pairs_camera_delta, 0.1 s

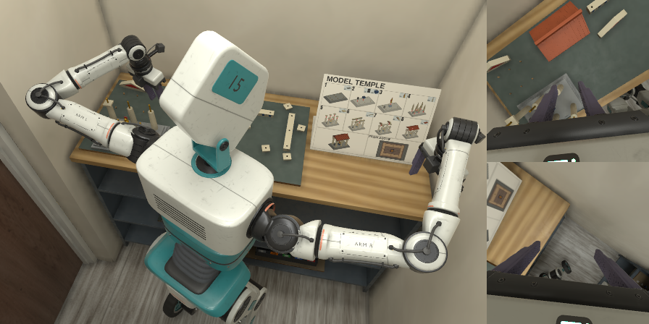R 532 81 1099, 8 59 80, 26 77 -59, 128. L -313 -231 1391, 10 47 88, 81 48 -34, 49. Base. Camera 2030, 2 -61 -79

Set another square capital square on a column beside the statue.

R: rotation rx=+0.0 ry=+0.0 rz=+0.0 | L: position x=+54 y=+9 z=-5 rotation rx=+0.2 ry=+4.3 rz=+4.9 | base forward=+0 left=+0 turn_left=+0.0
